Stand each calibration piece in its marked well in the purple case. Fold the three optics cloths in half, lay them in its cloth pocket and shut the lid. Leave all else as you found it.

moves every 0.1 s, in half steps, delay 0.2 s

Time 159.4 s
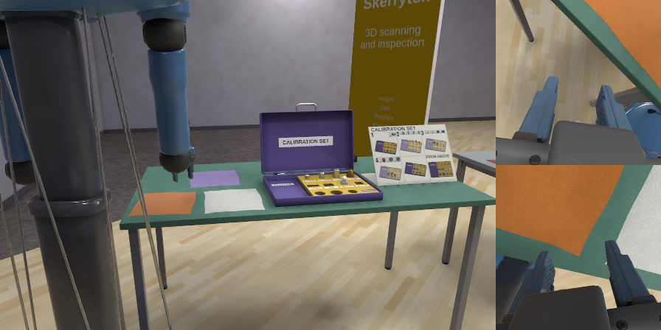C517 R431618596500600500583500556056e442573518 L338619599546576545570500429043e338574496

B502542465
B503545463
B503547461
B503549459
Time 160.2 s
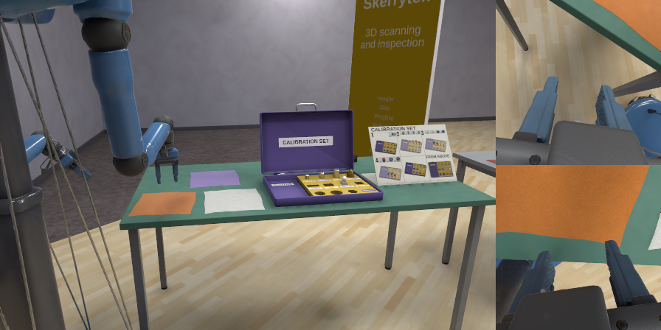C517 R416618588500600500594500534056e410573511 L326619613555576533551500414043e304574513

B504557452
B504559450
B504560449
B504561449
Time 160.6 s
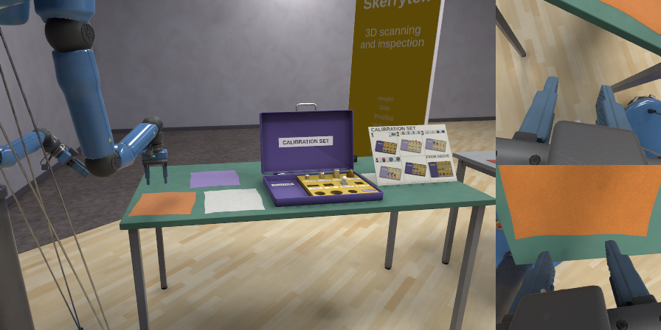C517 R406618586500600500598500520056e389573510 L321619623560576525538500408043e284574527

B504561449
B505562447
B505562447
B505563447
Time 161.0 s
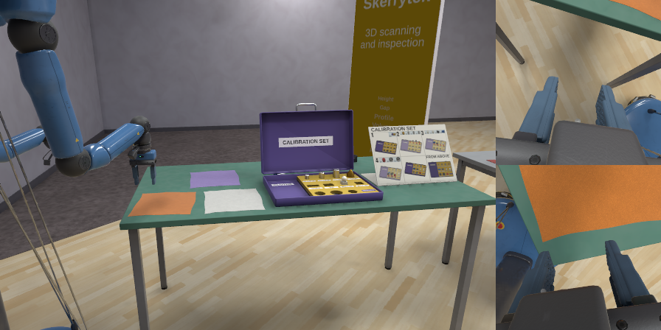C517 R395618584500600500600500504056e366573512 L317619635563576515523500403043e265574546

B504563448
B504562448
B504562447
B505562448
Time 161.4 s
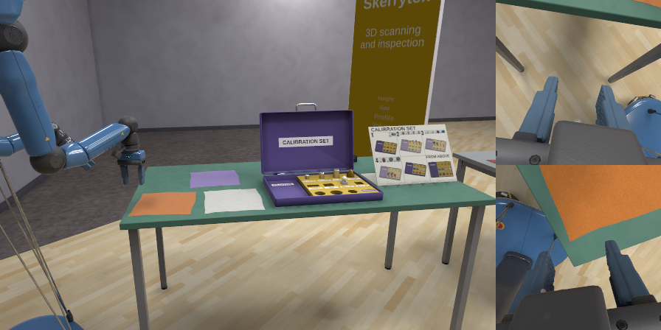C517 R383618585500600500599500488056e343573518 L315619648564576504506500400043e249574568

B505562449
B504560450
B504559450
B504558451
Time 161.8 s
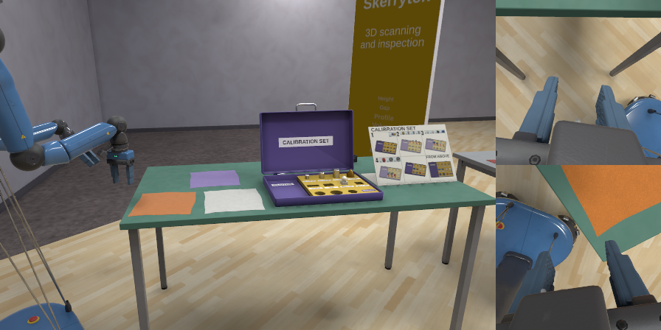C517 R372618587500600500596500472056e321573528 L315619660564576494490500400043e237574593

B504557452
B504555453
B504553455
B503552456
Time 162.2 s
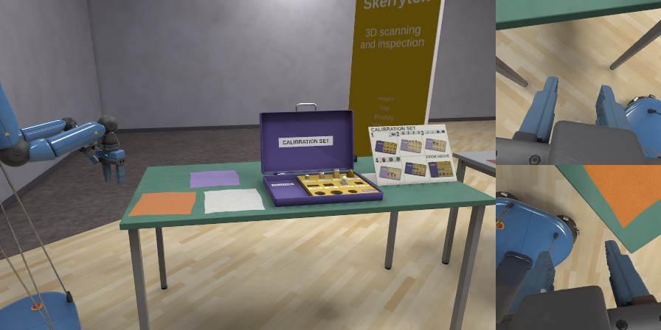C517 R362618591500600500591500458056e303573540 L316619672563576484475500403043e230574617

B503550458
B503547460
B503545462
B502543464
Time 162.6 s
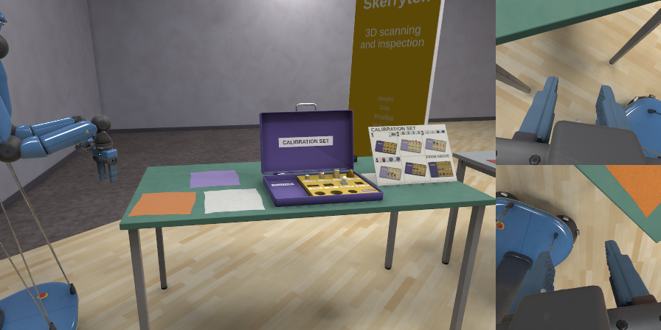C517 R354618595500600500584500446056e288573553 L320619682560576476462500407043e226574639

B502540466
B502538468
B502535470
B501532473
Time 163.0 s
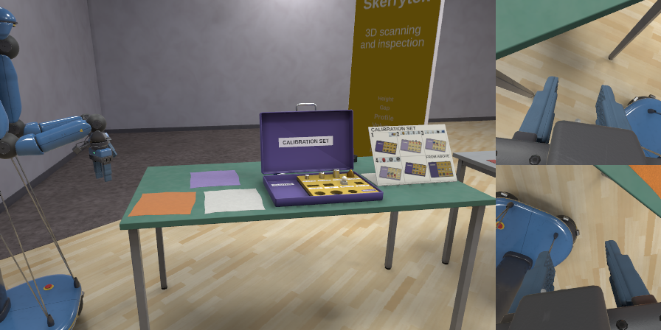C517 R348618600500600500578500437056e277573566 L323619690557576469452500412043e226574658

B501529476
B501527478
B501523480
B501520483
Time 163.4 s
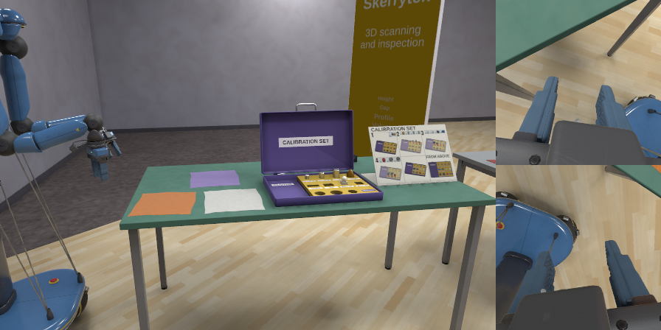C517 R344618604500600500572500431056e270573576 L326619695554576465445500416043e226574672

B501517486
B501514489
B500510491
B500507494
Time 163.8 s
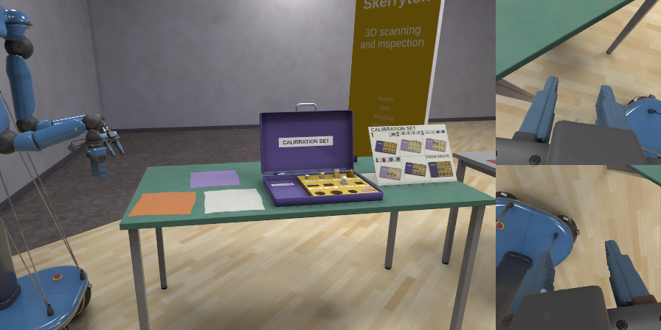C517 R341618606500600500569500427056e266573583 L329619698552576462441500419043e228574681

hold
B500502499
B500503497
B500506495
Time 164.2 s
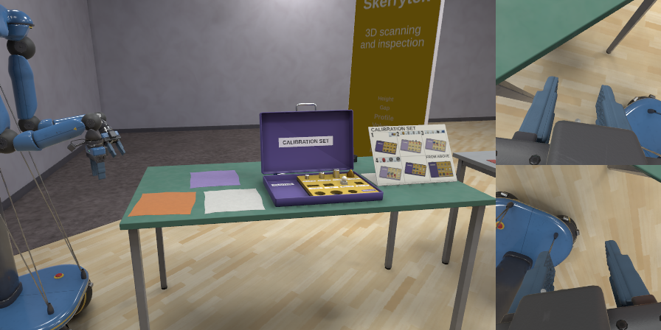C517 R340618607500600500568500426056e265573585 L329619699552576461440500420043e228574685

B500509492
B500513489
B500516487
B499519484
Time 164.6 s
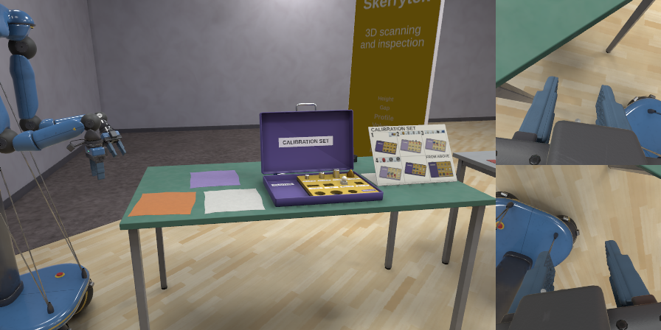C517 R340618607500600500566500425056e264573587 L330619700551576460438500421043e229574687

B499521481
B500524479
B500528477
B500531474
